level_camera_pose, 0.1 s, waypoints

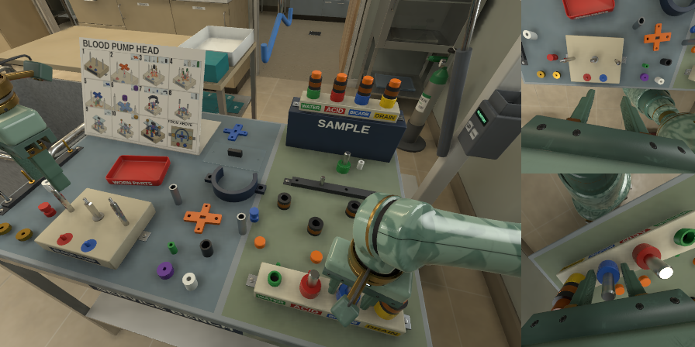R 154 459 162, 0 100 1, -89 0 45, 45. L -336 284 278, 0 100 0, 91 0 -43, 47. Base. Head 5 45. Camera 1366, 0 71 71, 100 0 0
R539615290500600501411500545045 L416571319500600500591500457047 B500500500 E500500

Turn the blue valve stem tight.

R539615291500600501402500481045 L416571319500600500590500457047 E497501
